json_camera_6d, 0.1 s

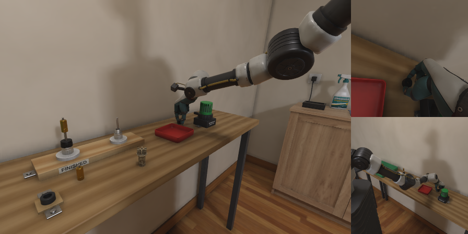R 22 16 813, -5 96 29, -48 -27 83, 11, tips 15 29 124, 16 66 125, 6 44 69, -10 40 61, -21 40 55. Base. Camera 1068, 4 -96 -28
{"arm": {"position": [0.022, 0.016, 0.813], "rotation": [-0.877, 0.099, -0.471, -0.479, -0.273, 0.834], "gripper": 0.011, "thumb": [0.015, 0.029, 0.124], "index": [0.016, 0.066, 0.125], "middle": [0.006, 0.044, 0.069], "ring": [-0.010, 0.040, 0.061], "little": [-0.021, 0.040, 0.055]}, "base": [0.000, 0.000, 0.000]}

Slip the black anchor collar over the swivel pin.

{"arm": {"position": [0.013, 0.000, 0.797], "rotation": [-0.868, 0.102, -0.486, -0.494, -0.270, 0.826], "gripper": 0.000, "thumb": [0.016, 0.038, 0.122], "index": [0.017, 0.057, 0.123], "middle": [0.006, 0.044, 0.067], "ring": [-0.010, 0.040, 0.059], "little": [-0.021, 0.041, 0.054]}, "base": [0.000, 0.000, 0.000]}
